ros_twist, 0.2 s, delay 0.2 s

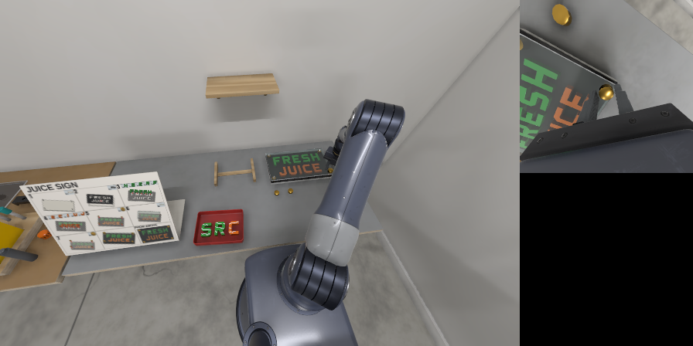R 520 -296 57, 0 0 -100, -69 -72 0, 32. Base. Head -8 52. Camera 16 142 749, 61 -8 -79, -14 -99 0

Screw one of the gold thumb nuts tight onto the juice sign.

twist: {linear: {x: -0.002, y: 0.002, z: 0.001}, angular: {x: 0.00, y: 0.00, z: 0.00}}
gripper: {position: 0.019}
cmd_vel: {linear: {x: 0.000, y: 0.000}, angular: {z: 0.00}}
head: {pan: 0.00, tilt: 0.00}
